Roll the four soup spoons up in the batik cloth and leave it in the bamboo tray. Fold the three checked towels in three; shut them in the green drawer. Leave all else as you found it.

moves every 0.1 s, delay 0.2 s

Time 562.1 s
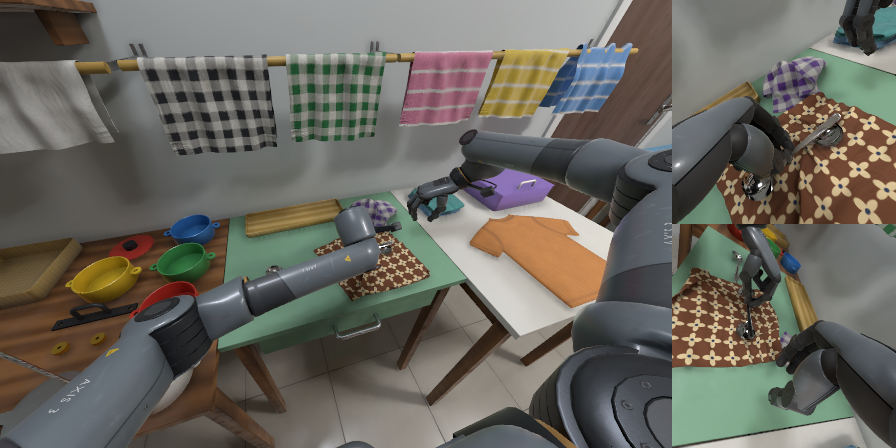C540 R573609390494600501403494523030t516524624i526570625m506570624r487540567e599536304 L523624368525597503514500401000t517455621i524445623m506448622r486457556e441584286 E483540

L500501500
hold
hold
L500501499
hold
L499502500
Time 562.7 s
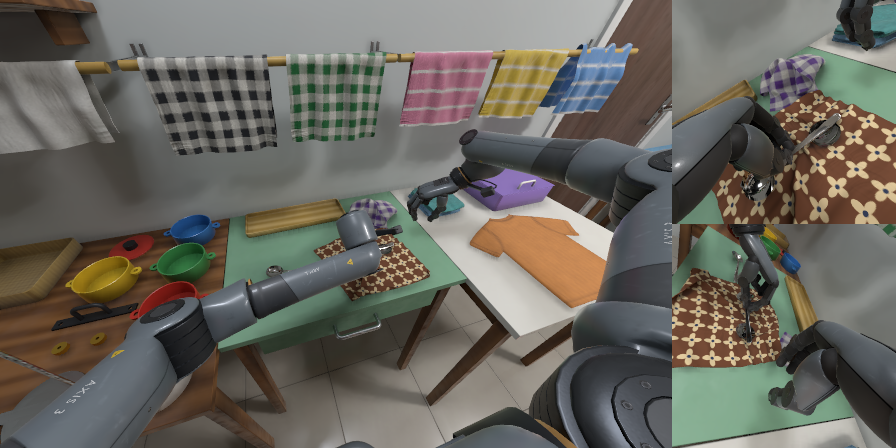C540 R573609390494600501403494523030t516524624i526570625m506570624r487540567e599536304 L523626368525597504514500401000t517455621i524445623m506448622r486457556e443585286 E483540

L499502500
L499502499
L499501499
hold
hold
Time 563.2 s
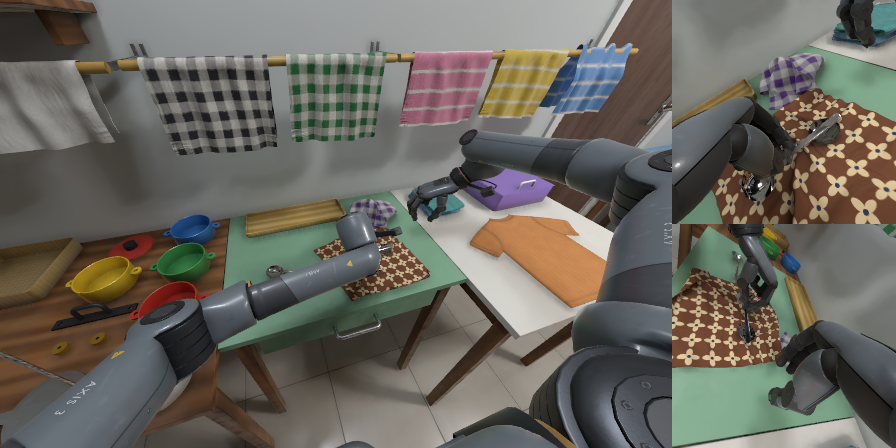C540 R573609390494600501403494523030t516524624i526570625m506570624r487540567e599536304 L523627368525597504514500401000t517455621i524445623m506448622r486457556e442585286 E483540

hold
L500501500t501493497i500504499m500502499r500501501
Lt501502500i500499500m500496501r500502504
Lt500511502i501493501m500491502r500502507
Lt500515503i501492501m500490502
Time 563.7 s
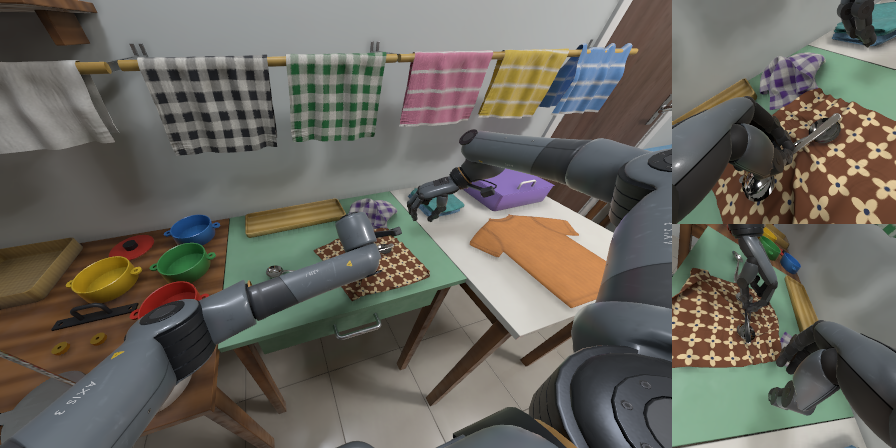C540 R573609390494600501403494523030t516524624i526570625m506570624r487540567e599536304 L523627368525597504514500401000t517455621i524445623m506447622r486458557e442585286 E483540

Lt499514503r500500506
Lt500507502r500501504
Lt500502500
hold
hold
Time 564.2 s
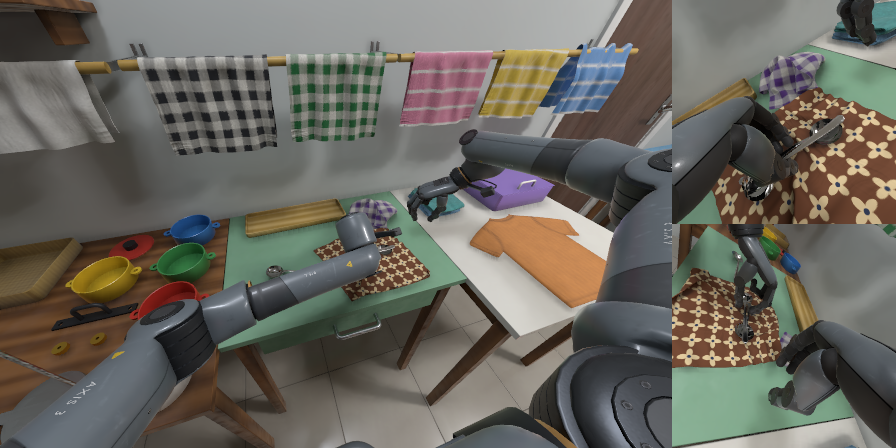C540 R573609390494600501403494523030t516524624i526570625m506570624r487540567e599536304 L523627368525597504514500401018t517471624i525437624m506437624r487460566e442585286 E483540

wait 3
L499492500
L497484499
L489479495499499502500
L480479492499497504500
L473484488499497505500e478495499
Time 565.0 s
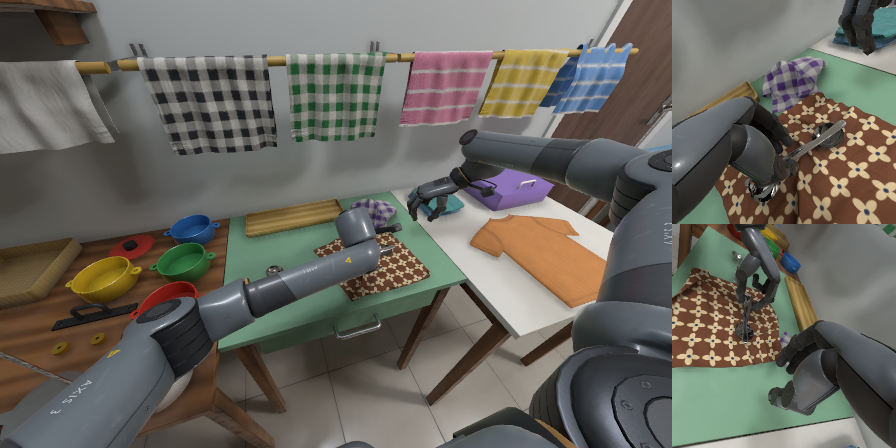C540 R573609390494600501403494523030t516524624i526570625m506570624r487540567e599536304 L522623367525597504514500401017t517470623i525437624m506437624r487460566e442585286 E483540

L468491485499497505500e474498497
L466496484499497505500
L466498484498496505500
L466498484498496505500
L465499484499497505500
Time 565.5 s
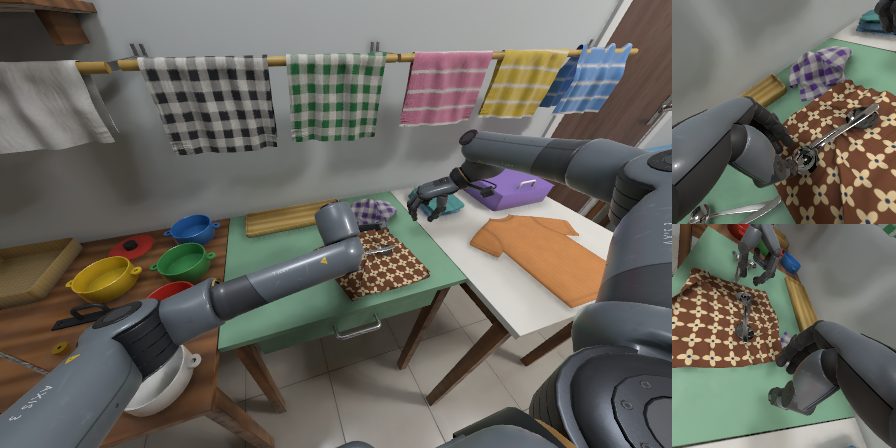C540 R573609390494600501403494523030t516524624i526570625m506570624r487540567e600536304 L506617360516599504520500402017t517471623i525437624m506437624r487460566e430584284 E483540

L465500484499497505500e475500490
L466502484498497506500e476499489
L466504484498497506500e478500488
L468507484498496505500e479502487
L472511486498496505500
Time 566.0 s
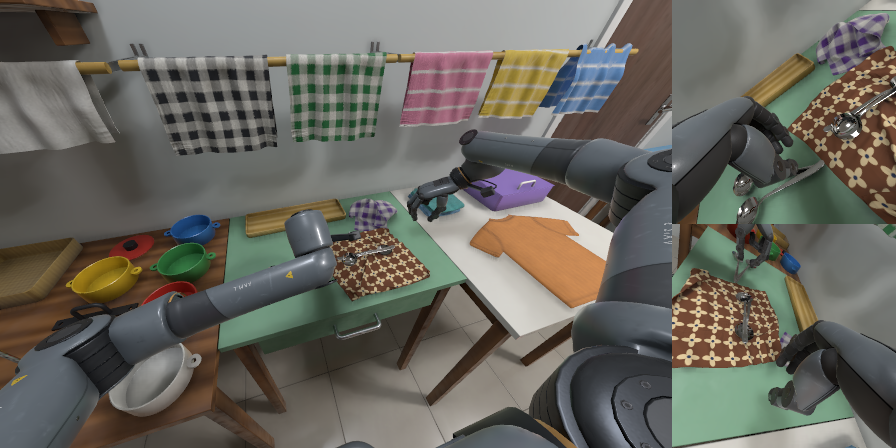C540 R573609390494600501403494523030t516524624i526570625m506570624r487540567e600536304 L487617352507600503526501403017t517471623i525437624m506437624r487460566e416585279 E483540

L477514490498497504500
L486514495
L493513498
L498508499500500501500
hold
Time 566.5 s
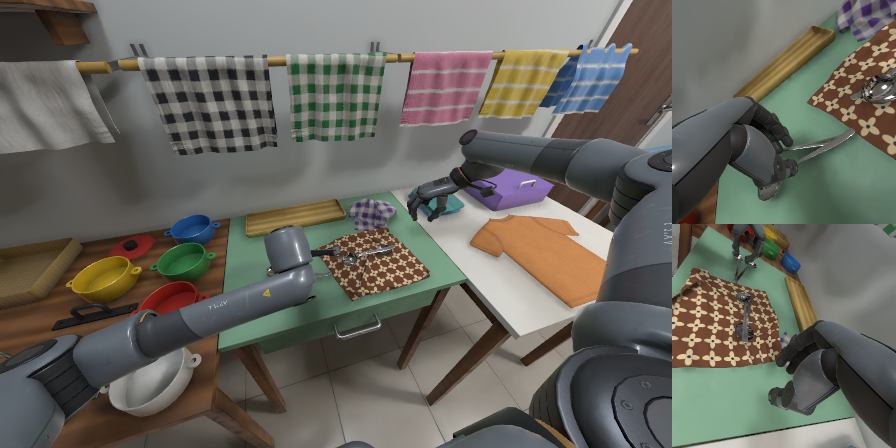C540 R573609390494600501403494523030t516524624i526570625m506570624r487540567e600536304 L475623346501600500531500405017t517471623i525437624m506437624r487460566e408587272 E483540

hold
L501501499
L501503498t500499500
L501505497500501500500
L501507497
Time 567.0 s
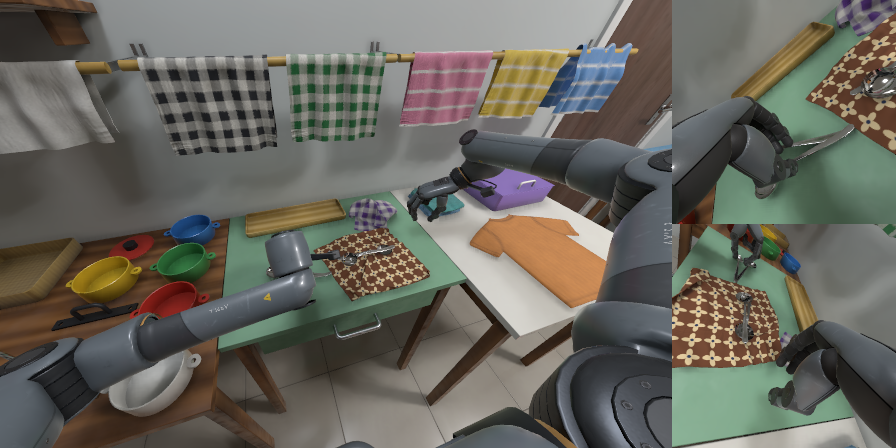C540 R573609390494600501403494523030t516524624i526570625m506570624r487540567e599536304 L475625346500600500531501405017t517470623i525437624m506437624r487460566e407588272 E483540

L500508498499501500500
L500508499
L500506500
L500504500
hold
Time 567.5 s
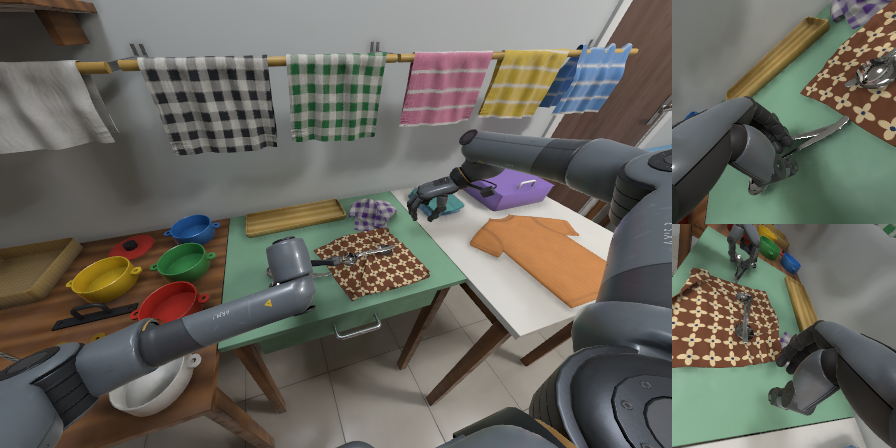C540 R573609390494600501403494523030t516524624i526570625m506570624r487540567e599536304 L475629345500600500529500404016t517470623i525437624m506437624r487460566e407589271 E483540

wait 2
Lt500496500i500504500m500504500
hold
Lt500496500i500504500m500504500
Lt500496500i500504500m500505500
Lt500496500i500504500
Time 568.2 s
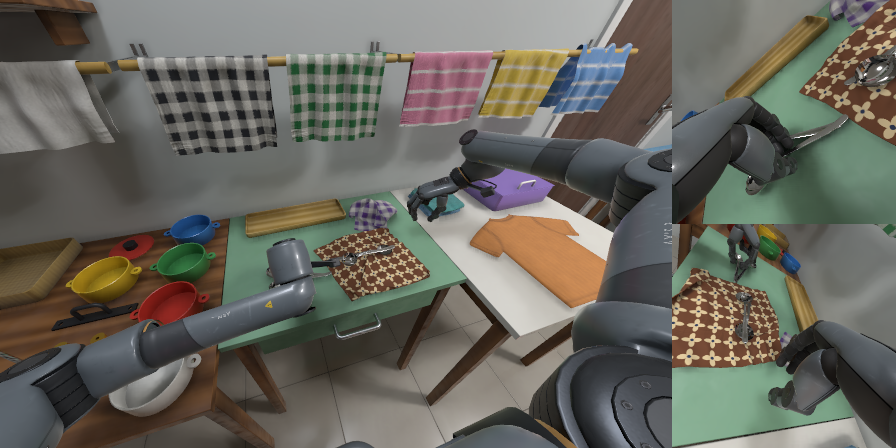C540 R573609390494600501403494523030t516524624i526570625m506570624r487540567e599536304 L475629345500600500529500404011t517467623i525440624m506440624r487460566e407589270 E483540

Lt500496500i500505500m500505500
Lt500501500i500501500m500505500
Lt500494498i500503499m500502499
Lt501486495i500505498m500504497r500500498
Lt502480493i499508497m500506496r500500497
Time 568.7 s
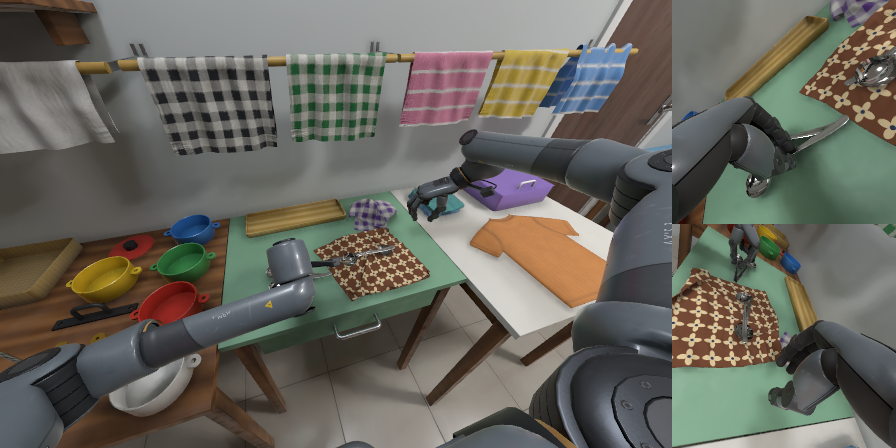C540 R573609390494600501403494523030t516524624i526570625m506570624r487540567e599536304 L475629345500600500529500404003t517464624i524444625m506445625r487460566e407589271 E483540

Lt502483494m500507496r500500497
Lt502483494i499509497m500509496r500500497
Lr500500497
Lr500500497
Lt502486495i499507497r500500497
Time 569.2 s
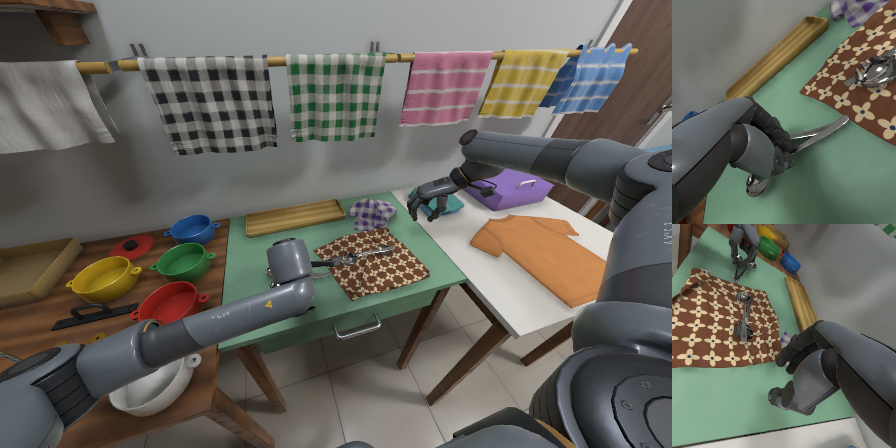C540 R573609390494600501403494523030t516524624i526570625m506570624r487540567e599536304 L475629345500600500529500404000t517461623i524445625m506445625r487460563e407589271 E483540

L499504500500500500500t501493498i500504499m500505498r500499498
Lt501499500i500502500m500501500
Lr500499501
Li500503499m500502499r500499502
L500504499r500500502
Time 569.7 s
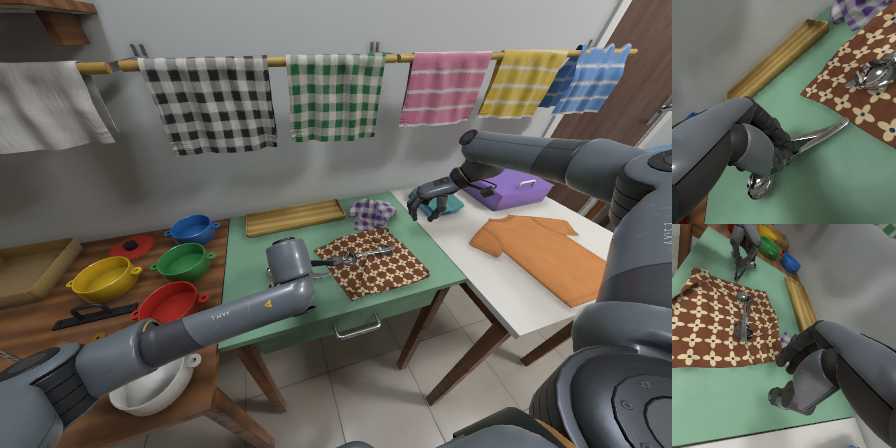C540 R573609390494600501403494523030t516524624i526570625m506570624r487540567e599536305 L475628345500600501529501404000t517457622i524446625m506448624r487459559e407589271 E483540

L500503499r500500502
L500500500
L500497500
L500494500t501496499
L501491500m500502499r500500499
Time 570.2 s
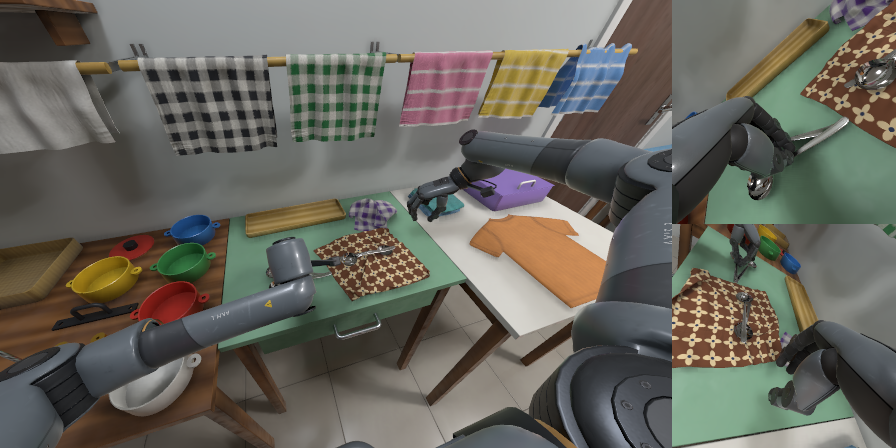C540 R573609390494600501403494523030t516524624i526570625m506570624r487540567e599536304 L475628345500600500529500404000t517458622i524447625m506448624r487459561e407589271 E483540

L501491500t501494498i500504498m500503499
L501493500t501493498r500500498e499494503
Lt501492497i500505498m500503498
Lt502491497m500504498
Li499506498
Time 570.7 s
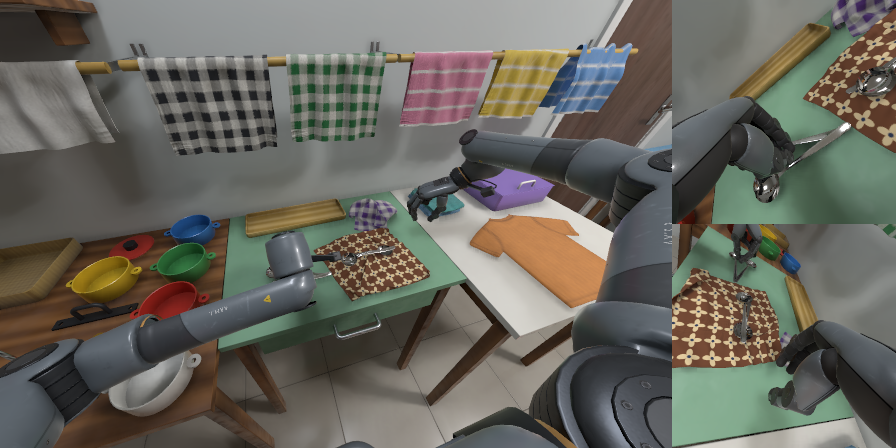C540 R573609390494600501403494523030t516524624i526570625m506570624r487540567e599536304 L476624345500600500529500404000t517457622i524447624m506449624r487459560e407588272 E483540

hold
L500501499500499500500t501497499i500502499m500500499r500500502
L501503499500498500500t500505501i500497500m500495501r500501505
L501505499500498500500t500514501i501488501m500487501r500501506
L501506499500498500500i501490500r500501505
L501506498
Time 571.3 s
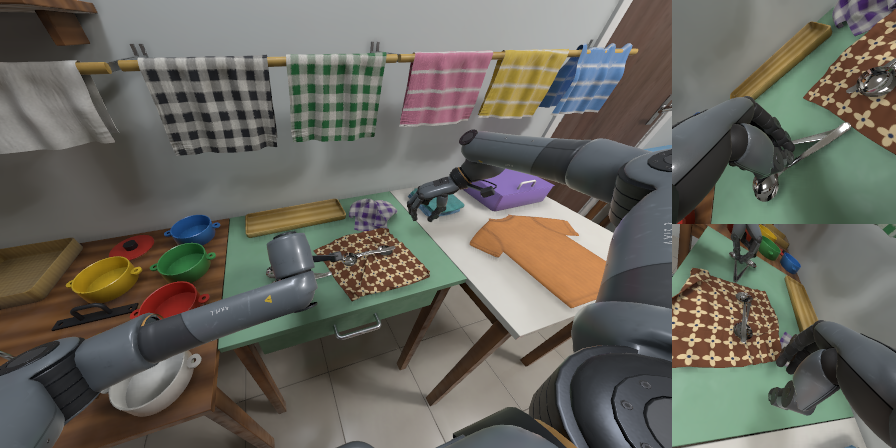C540 R573609390494600501403494523030t516524624i526570625m506570624r487540567e599536304 L476625345500600500531500405000t517459623i524445624m506446624r487460563e408588272 E483540

L501506499r500500501
L500506499
L499506500
L499506500
L500505500
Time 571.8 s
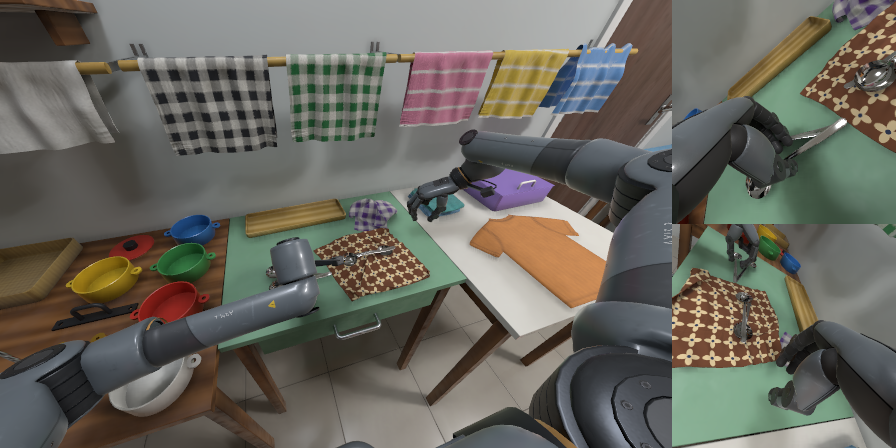C540 R573609390494600501403494523030t516524624i526570625m506570624r487540567e599536304 L476628344500600500532500405018t517470623i525436624m506436624r487460567e408589271 E483540

L500503500
L500502500
hold
hold
Lt500496500i500503500m500504500
Lt500495500
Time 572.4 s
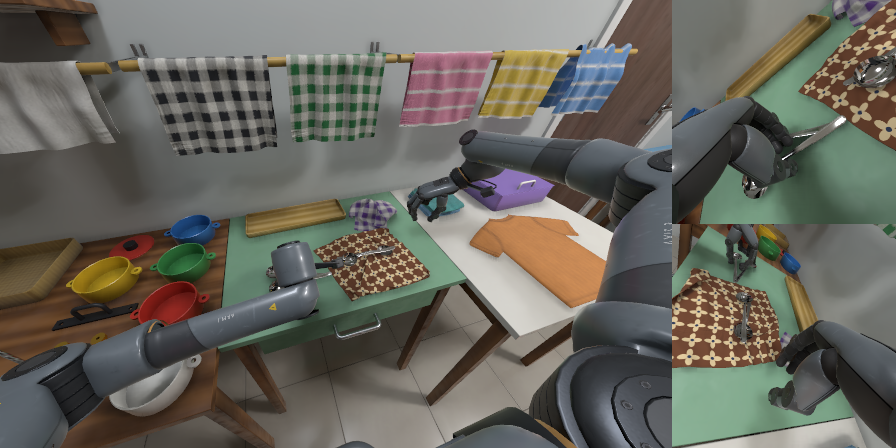C540 R573609390494600501403494523030t516524624i526570625m506570624r487540567e599536304 L476630344500600500532500405018t517470623i525436624m506436624r487460567e408590271 E483540

Li500504500m500504500
Lt500496500i500504500m500504500
Lt500497500i500504500m500504500
Lt500496500i500504500m500504500
Lt500496500i500504500m500504500
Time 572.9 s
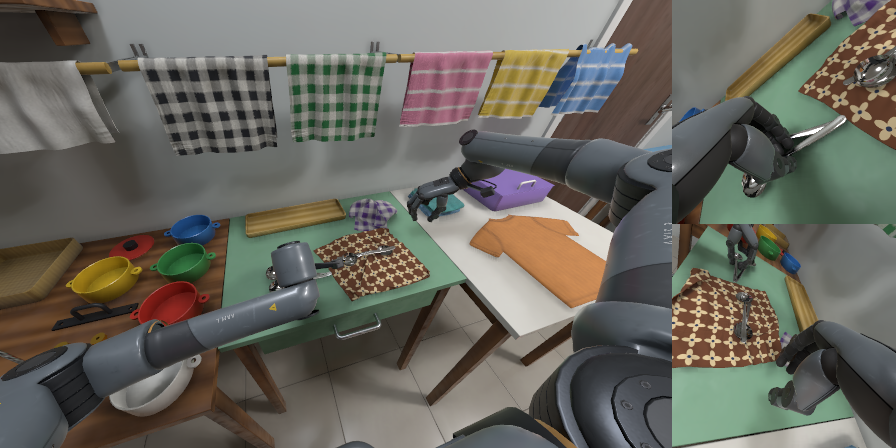C540 R573609390494600501403494523030t516524624i526570625m506570624r487540567e599536304 L476630344500600500532500405008t517465623i525440624m506442624r487460567e408590271 E483540

Lt500501500i500499500m500504500
Lt501497499i500501500m500500499
Lt501490497i500504499m500502499r500500498
Lt502485495i499507498m500504498r500500497
Lt501485495i499508497m500506497r500500497
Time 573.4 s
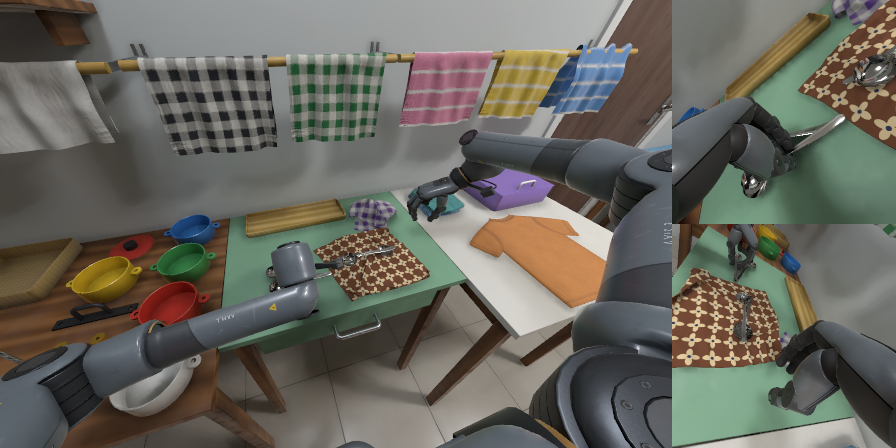C540 R573609390494600501403494523030t516524624i526570625m506570624r487540567e599536304 L476630344500600500532500405004t517464624i524442625m506446624r487460567e408590271 E483540

Lt501489496i499507497m500505497r500500497
Lr500500497
Lr500500497
Lr500500497
Lr500500497
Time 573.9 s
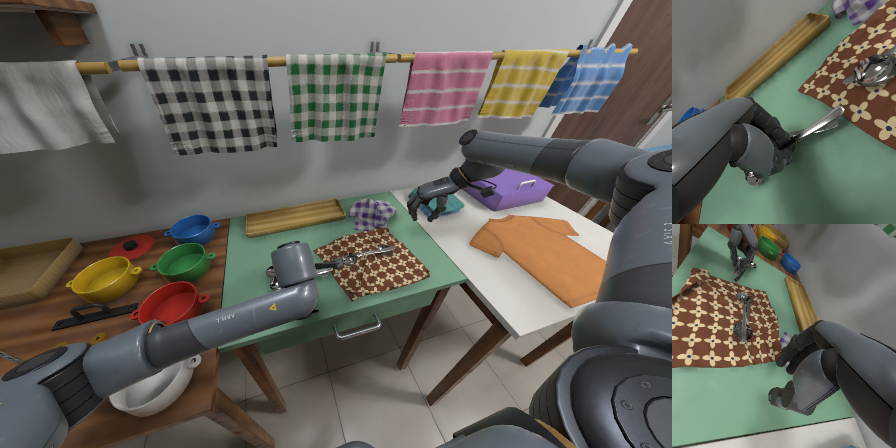C540 R573609390494600501403494523030t516524624i526570625m506570624r487540567e599536304 L476630344500600500532500405000t517456621i524446624m506449623r487460562e408590271 E483540

hold
Lr500499498
hold
Lr500499499
Lr500499499
L500499499r500498499
L500497499
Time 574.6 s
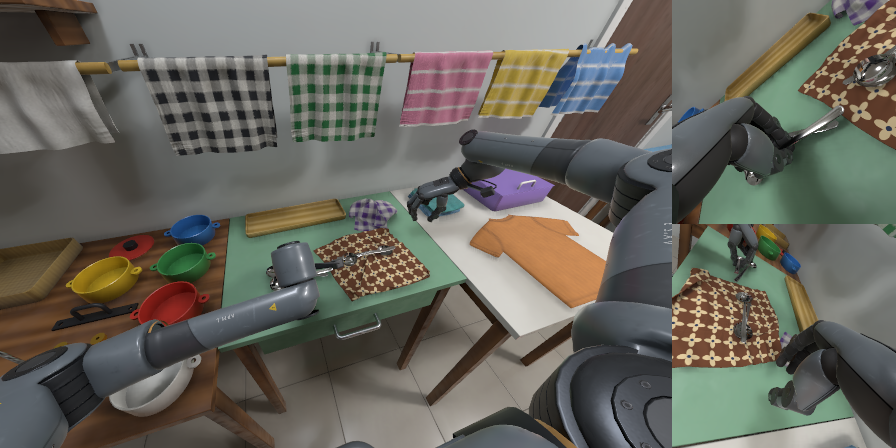C540 R573609390494600501403494523030t516524624i526570625m506570624r487540567e599536304 L476630344500600500532500405000t517456621i524446624m506449623r487459557e408590271 E483540

L500496500
L500496500
L500496500t501493497i500505498m500503499
L499495500t501498499i500503499m500501500
L499495500t501500500i500502499m500500501
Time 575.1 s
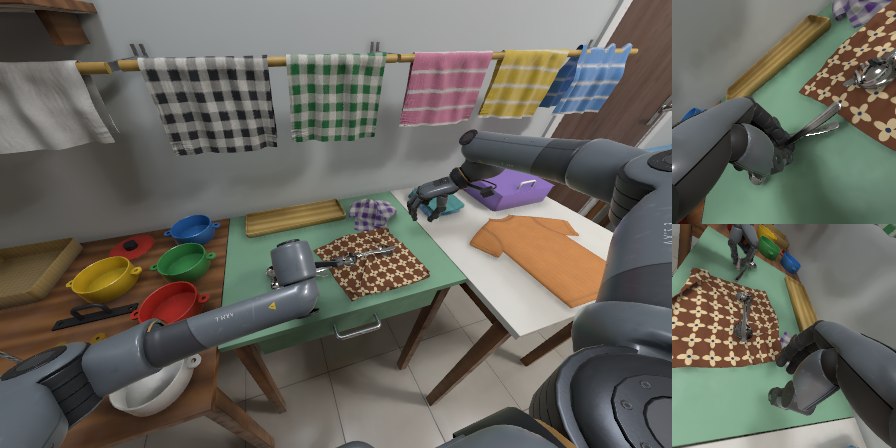C540 R573609390494600501403494523030t516524624i526570625m506570624r487540567e599536304 L476629344500600500532500405000t517455621i524446624m506449623r486457556e408590271 E483540

L500496500
Lr500500501
L500499500i500502500m500501499
L500499500
hold
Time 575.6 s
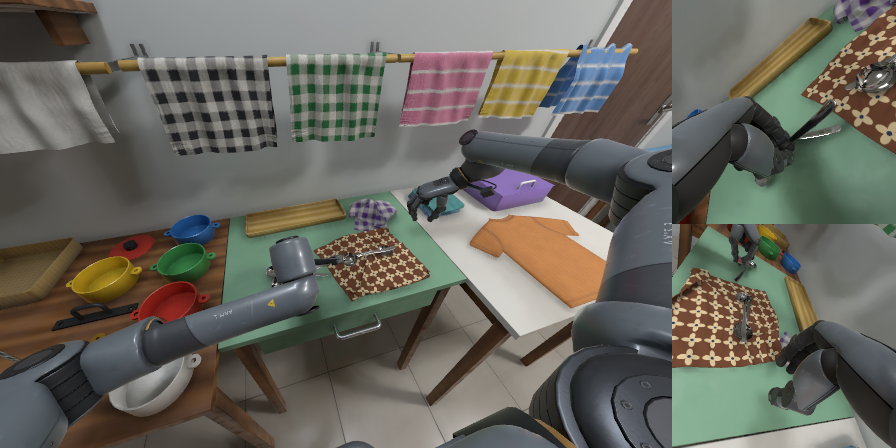C540 R573609390494600501403494523030t516524624i526570625m506570624r487540567e599536304 L476627344500600500532500405000t517457622i524445624m506448624r486457557e408589271 E483540

hold
L500500498500502500500
L501500496500504500500
L501501495500507500500
L501502495500509500500
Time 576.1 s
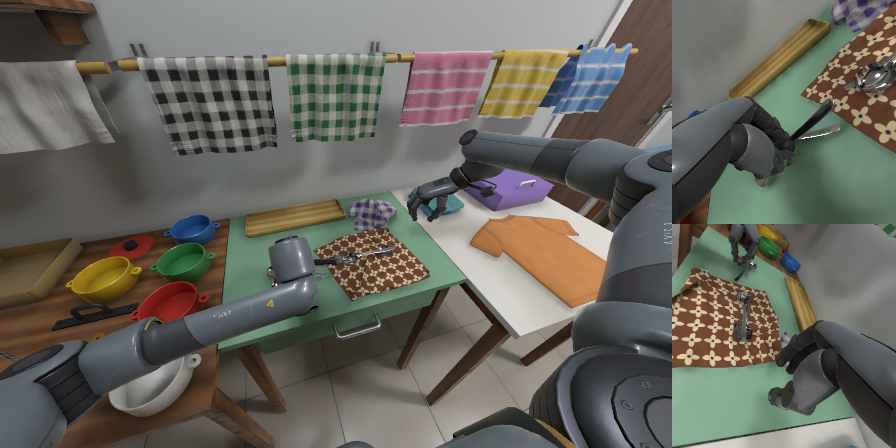C540 R573609390494600501403494523030t516524624i526570625m506570624r487540567e599536304 L476627344500600500530500405000t517457622i524445624m506448623r486457557e408589271 E483540

L500503495500510500500
L500504495500510500500e490496495
L501505496500509500500
L501506497500507500500
L501506497500505500500
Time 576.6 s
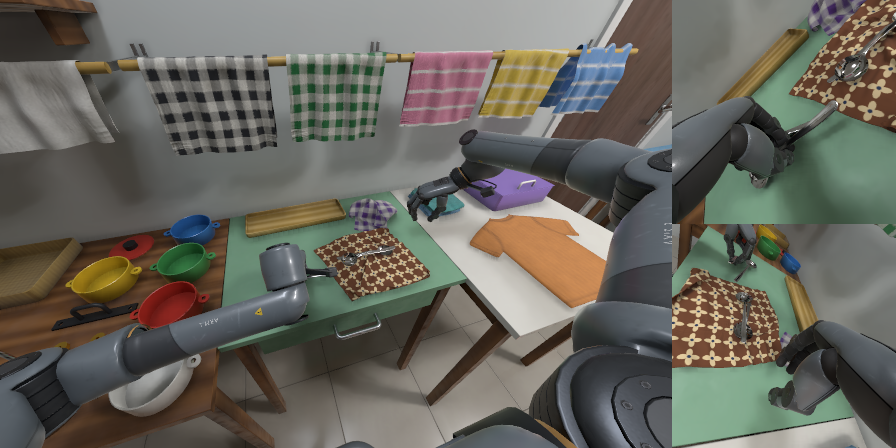C540 R573609390494600501403494523030t516524624i526570625m506570624r487540567e599536304 L477628341499600500514500401000t517457622i524445624m506448623r486457557e404588269 E483540

L500504498500503499500
hold
hold
hold
Lt500499500i500501499m500499500r500501501
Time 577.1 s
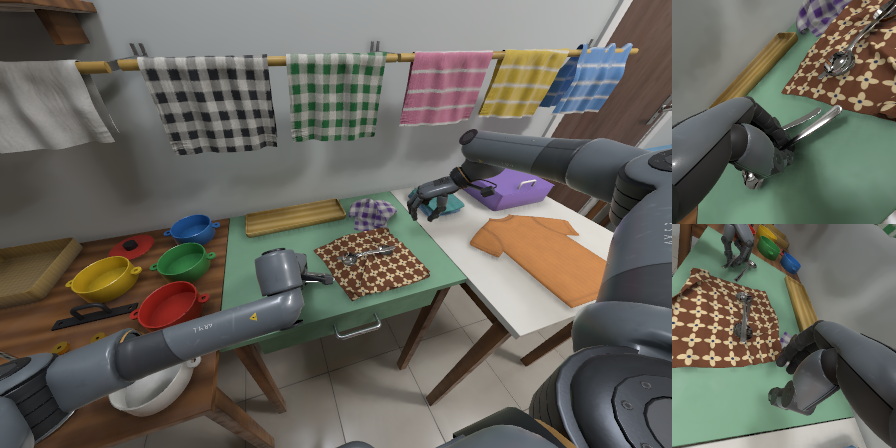C540 R573609390494600501403494523030t516524624i526570625m506570624r487540567e600536304 L477630340500600500507500400000t517457622i524445624m506448623r486457557e402588267 E483540

L500500500t500505501i500497500m500494501r500502504
Lt499512501i501491500m500489501r500501505
Lt500513501i501490500m500489501r500501506
Lt500509501r500501505
Lr500501504
hold
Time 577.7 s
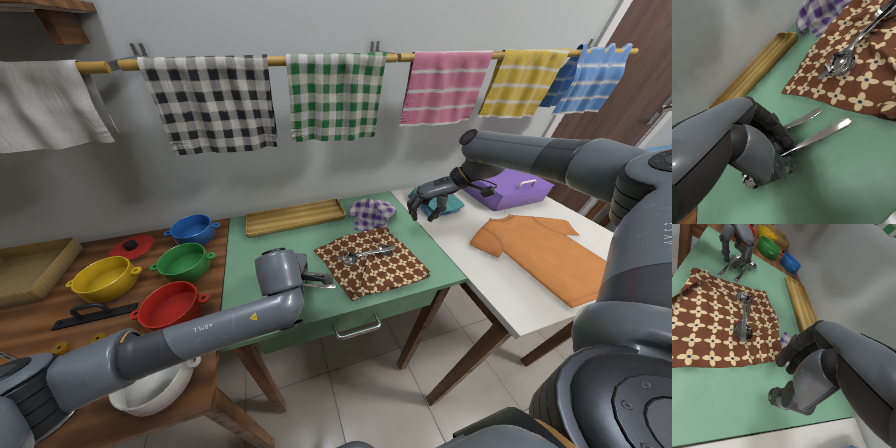C540 R573609390494600501403494523030t516524624i526570625m506570624r487540567e600536304 L477630340500600500507500400016t517469623i525436624m506437624r487459564e402588267 E483540

Lm500499500
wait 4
L501500501500502501500
L502500502500504501500
L504500502500505500500
L505500502500506500500
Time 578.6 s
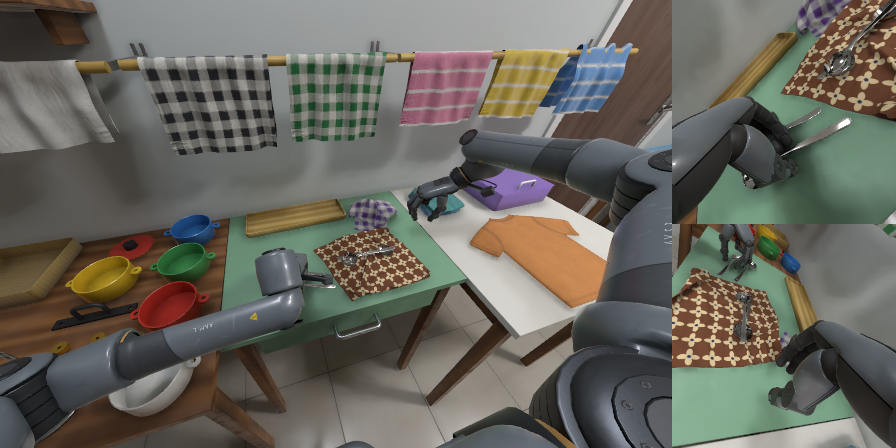C540 R573609390494600501403494523030t516524624i526570625m506570624r487540567e600536304 L477630341500600500506500400020t517471624i525435624m506435625r487460566e402588267 E483540

L506500502500506500500
L506501501500504500500
L505501500
L503501500
hold
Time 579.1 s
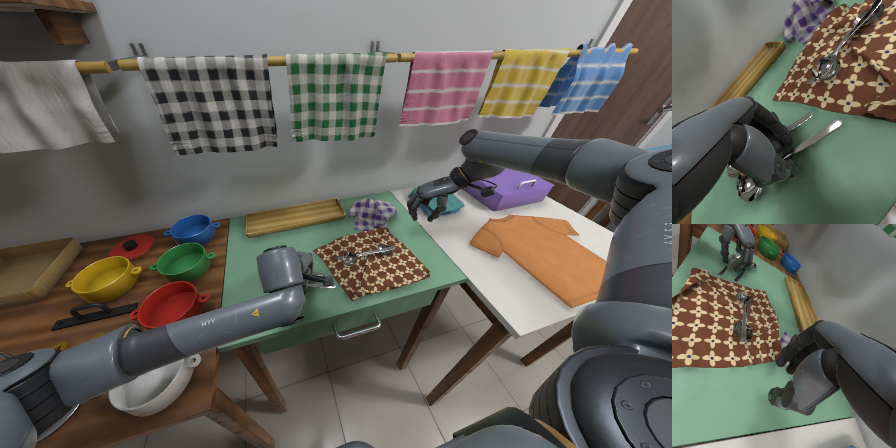C540 R573609390494600501403494523030t516524624i526570625m506570624r487540567e600536304 L480631341500600500497500400020t517471624i525435624m506435625r487460566e402587268 E483540

hold
Lt500496500i500501501m500503500
Lt500494500i500503501m500505500
Li500504500m500505500
Lt500494500i499506500m500505500
Lt500495500i499506500m500505500
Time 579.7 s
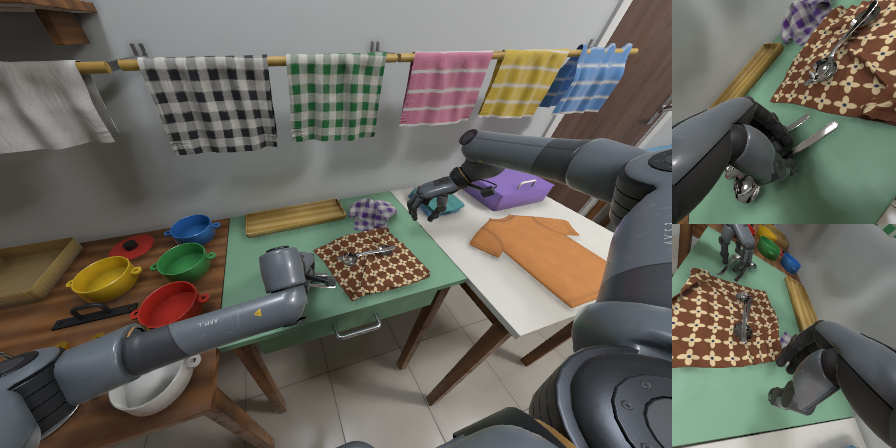C540 R573609390494600501403494523030t516524624i526570625m506570624r487540567e599536304 L481631342500600500496500400016t517469624i525436625m506437625r487460566e403587269 E483540

Lt500494500i499506500m500505500
Lt500494500i499507500m500505500
Lt500497499i500503499m500501499
Lt501491497i500505498m500503498r500500499
Lt502484493i499508496m500506496r500500497
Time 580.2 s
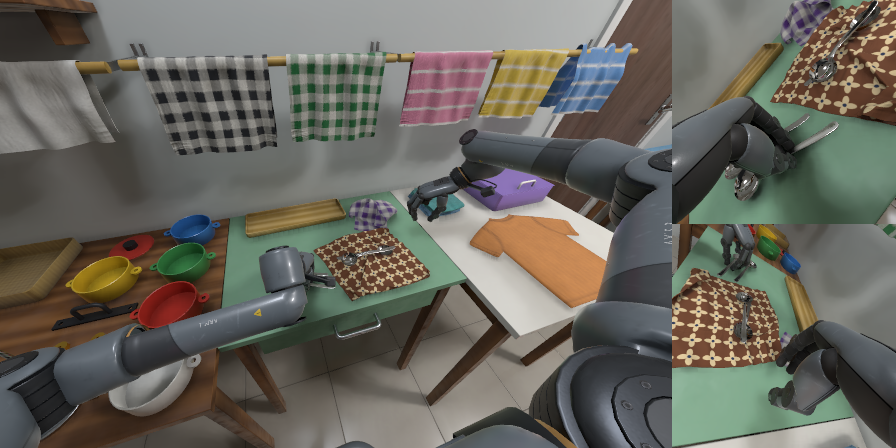C540 R573609390494600501403494523030t516524624i526570625m506570624r487540567e599536304 L481631342500600500496500400004t517464625i524443626m506444625r487460566e403587269 E483540

Lt502479492i499510496m500508496
Lt502482493r500500497
Lr500500497
Lr500500497
Lm500504498r500500497
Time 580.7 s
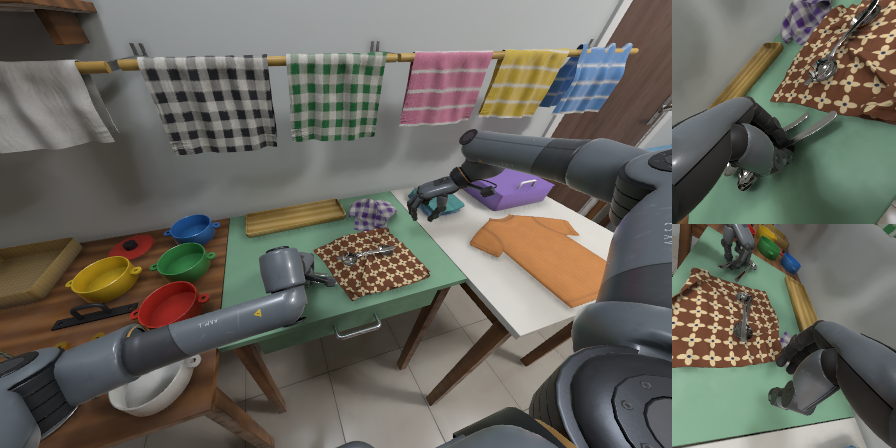C540 R573609390494600501403494523030t516524624i526570625m506570624r487540567e600536304 L481631341500600500497500400000t517455622i524446624m506448622r487460563e403587268 E483540

Lr500500497
Li499508497
Lr500499498
hold
hold
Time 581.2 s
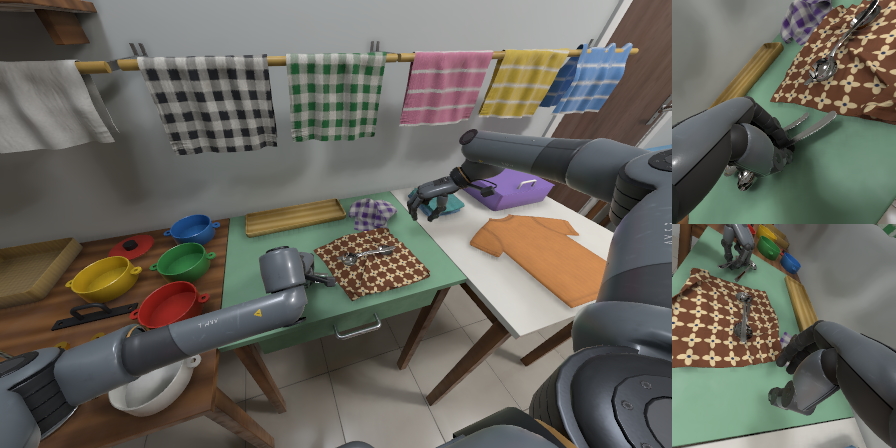C540 R573609390494600501403494523030t516524624i526570625m506570624r487540567e599536304 L481631342500600500497500400000t517455622i524446624m506449622r487460559e403587268 E483540

L500499499t501494497i500503498m500500499r500500502
Lt500506501i500496500m500493502r500501505
Lt500514502i501491500m500488502r500501508
Lt500514502i501491501
Lm500494501r500500504
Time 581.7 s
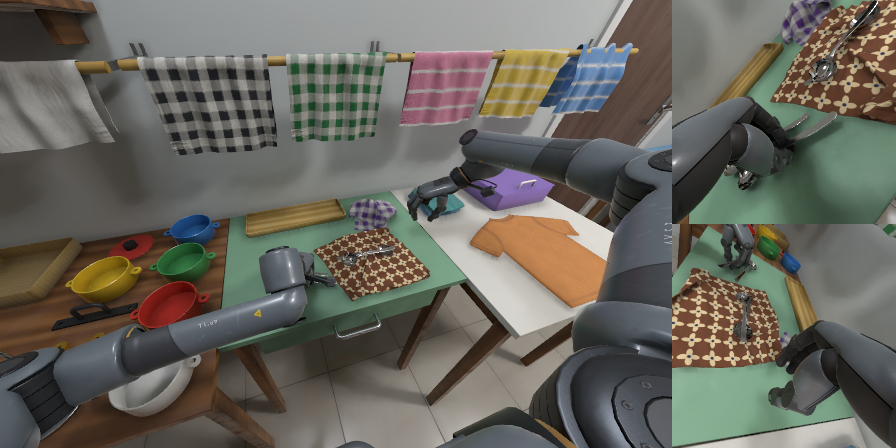C540 R573609390494600501403494523030t516524624i526570625m506570624r487540567e599536304 L481631341500600500496500400000t517456621i524445624m506446623r487459560e403587268 E483540

hold
hold
hold
L498499500
L496498500
L494498500
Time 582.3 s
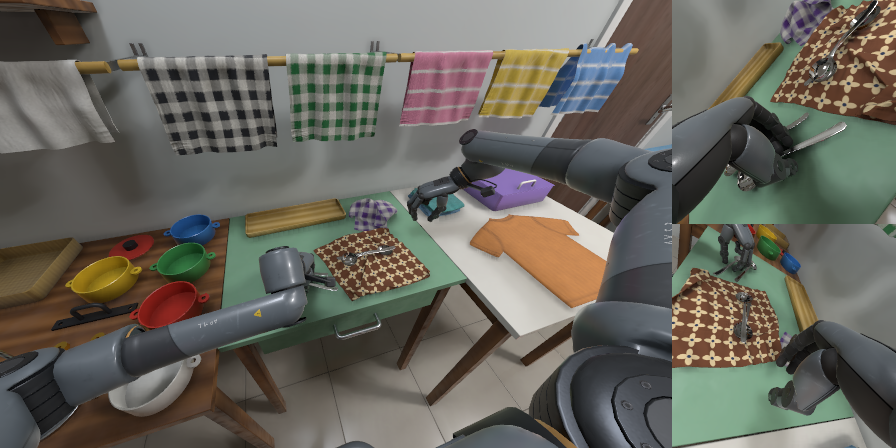C540 R573609390494600501403494523030t516524624i526570625m506570624r487540567e600536304 L481631341500600500496500400018t517470623i525436625m506436625r487460566e403587268 E483540

L493498500
L493498500
L493497500
L495498500
L497499500
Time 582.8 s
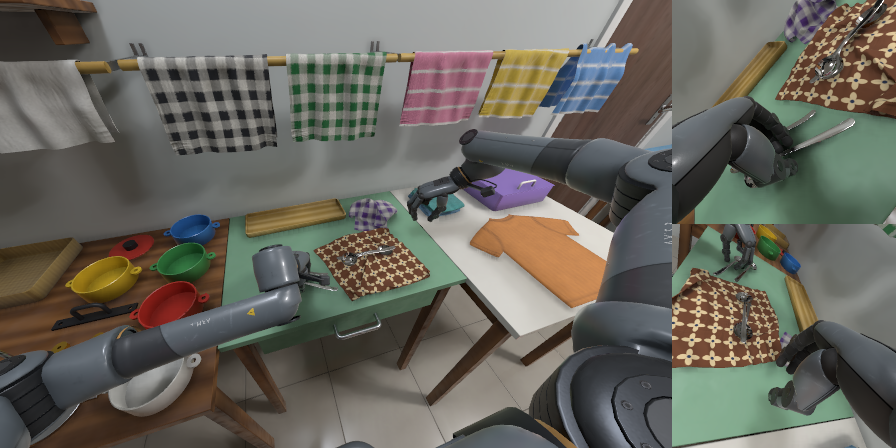C540 R573609390494600501403494523030t516524624i526570625m506570624r487540567e600536304 L478630341500600500497500400018t517470623i525436625m506436625r487460566e401587267 E483540

hold
hold
hold
L501499502500506500500
L502499504500511500500t500497500i500503500m500503500
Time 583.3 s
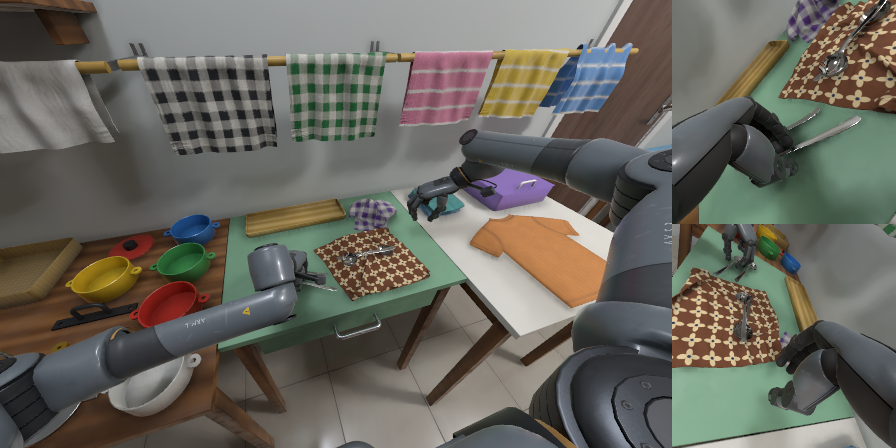C540 R573609390494600501403494523030t516524624i526570625m506570624r487540567e599536304 L476629341500600500496500400018t517470623i525436625m506436625r487460566e400586266 E483540

L501499503500508500500t500495500i499506500m500505500
Lt500495500m500505500
L500500500t500496500i499506500m500505500
Lt500496500i499506500m500505500
Lt500496500i499506500m500505500
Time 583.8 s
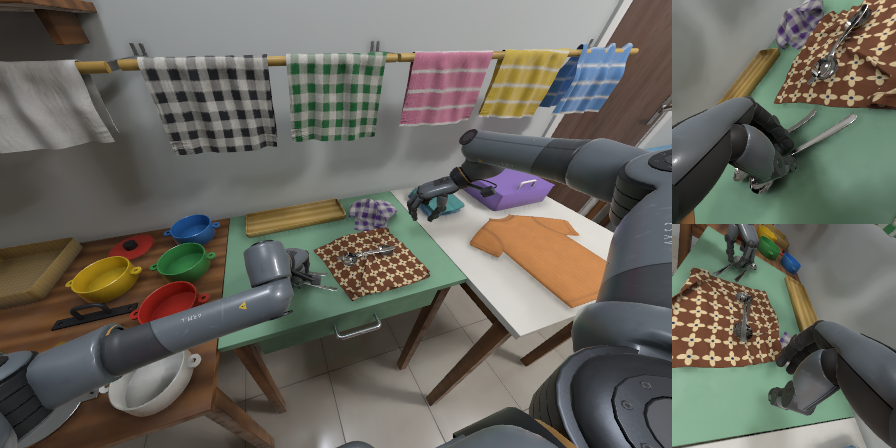C540 R573609390494600501403494523030t516524624i526570625m506570624r487540567e600536304 L477629343500600500486500401008t517465624i525441625m506441625r487460566e399585266 E483540

Lt500501500i500502499m500505500
Lt501496499i500503499m500501499
Lt501491497i500504498m500502498r500500497
Lt501490497m500501498
Lt501490497i500505498m500503498r500500497
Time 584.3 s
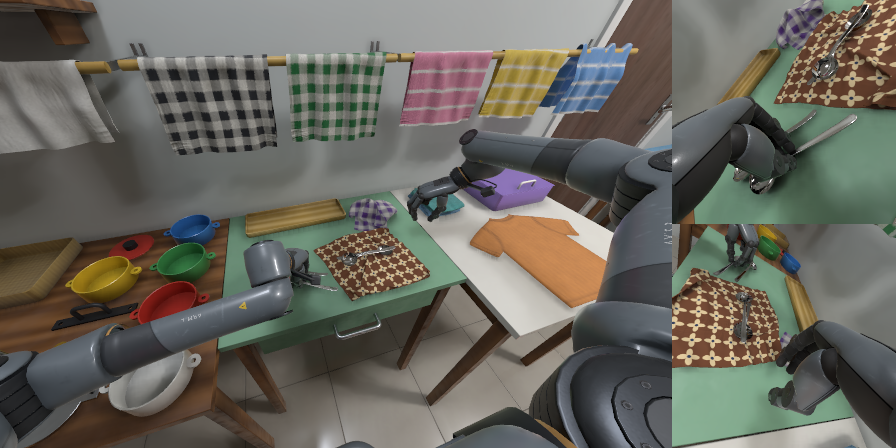C540 R573609390494600501403494523030t516524624i526570625m506570624r487540567e600536304 L477629343500600500486500401003t517465624i524445625m506446625r487460566e399585266 E483540

Lr500500497
Lt501492498m500504499r500500497
Li500506498r500500497
hold
Lr500499497
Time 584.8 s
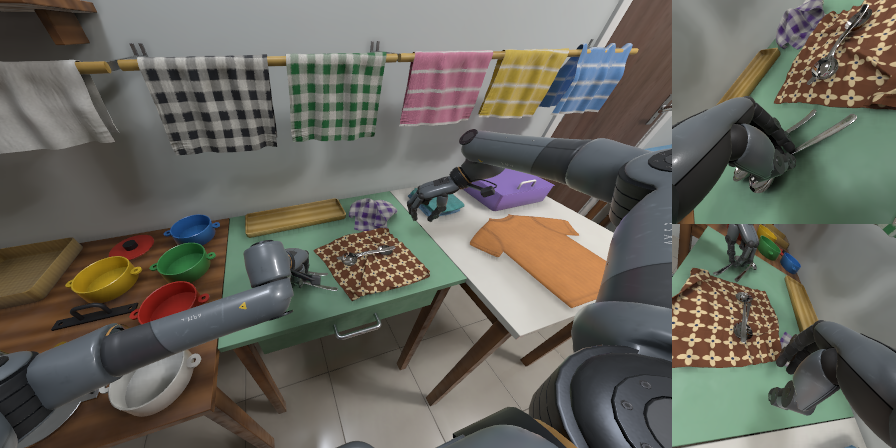C540 R573609390494600501403494523030t516524624i526570625m506570624r487540567e599536304 L477629343500600500486500401002t517463624i524445625m506445625r487460561e399585266 E483540

hold
hold
L500495500t501489497i499506498m500504498r500499499e499495502
L501490500t501489496e499493503
L505484502500496499500r500499499e503494506
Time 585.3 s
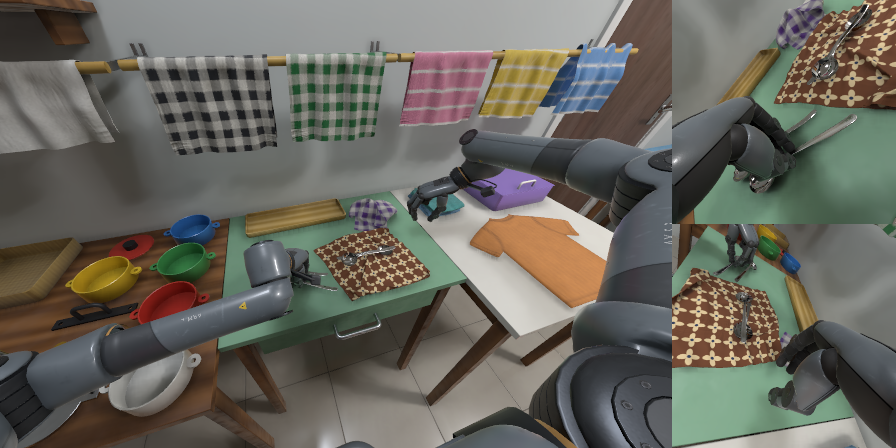C540 R573609390494600501403494523030t516524624i526570625m506570624r487540567e599536304 L477629343500600500486500401001t517463624i524445625m506446625r487459558e399585266 E483540

L509482504500493498500i499507498r500499499
L513483507500492499500m500505498
L517487509500491499500
L519491510500491498500
L519496511500492498500m500502499
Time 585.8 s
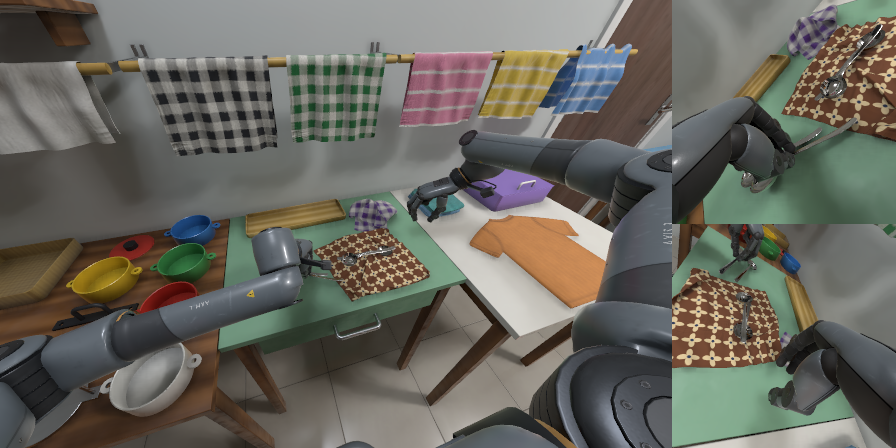C540 R573609390494600501403494523030t516524624i526570625m506570624r487540567e599536304 L481621345502600500496500400000t517459622i524448625m506448624r486457556e402583270 E483540

L520498512500493499500
L520499512501494499500
L519499513501495499500
L519499513501495499500
L519500513501494499500t501497500i500503499m500500499r500499499e521496512
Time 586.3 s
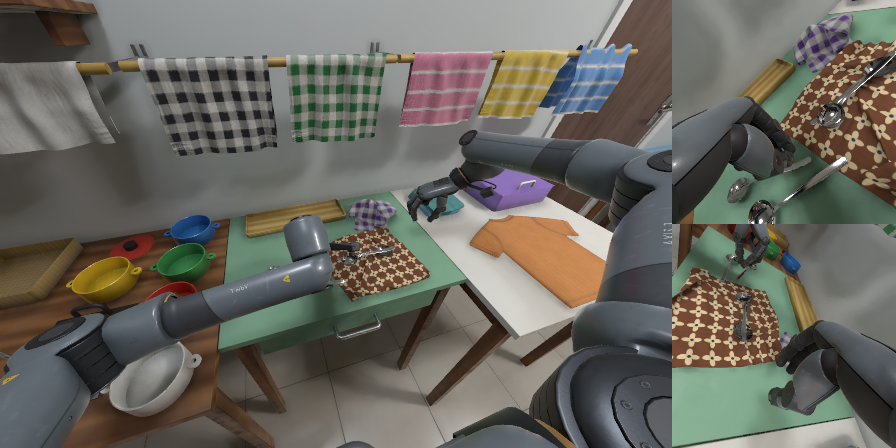C540 R573609390494600501403494523030t516524624i526570625m506570624r487540567e599536304 L492620351505600501510500400000t517458622i524448625m506449623r486457556e414584278 E483540

L519500513501494498500t501501500i500501499m500499500r500500501
L519499513500495498500t501500500i500502499r500501503
L519499512500495499500r500502504
L520500512501495499500
L520499512501495499500r500501502
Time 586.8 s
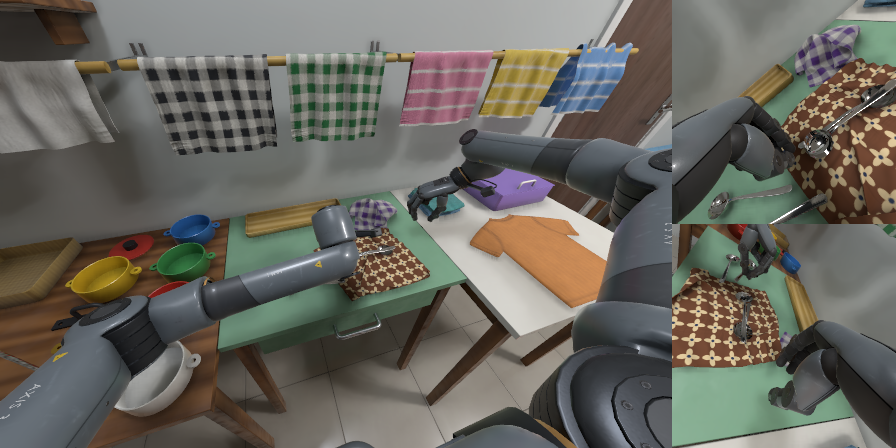C540 R573609390494600501403494523030t516524624i526570625m506570624r487540567e600536304 L503619359507600501520500402000t517460622i524448624m506448623r487458558e426582284 E483540

L520499512501494499500
L520499511501494498500
L521500509501494498500
L521501508501494499500e526492503
L518505506501495499500e521489504
